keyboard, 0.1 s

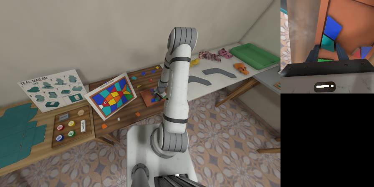R 174 782 476, 0 100 0, -65 0 76, 49. Base. Camera 820, 0 83 56, 100 0 0

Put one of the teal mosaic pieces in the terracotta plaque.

> x4
